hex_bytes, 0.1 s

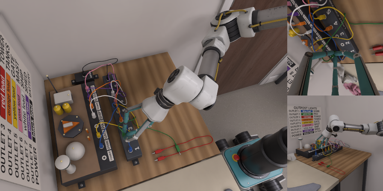R -27 701 253, -54 81 -22, 65 24 -72, 5, tips 0 -11 199, 3 2 198, -10 6 199. Base. Camera 802, 4 86 51, 100 -5 0

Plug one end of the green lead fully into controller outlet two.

83880E829800800800FFF800800800800800800800800800800800800
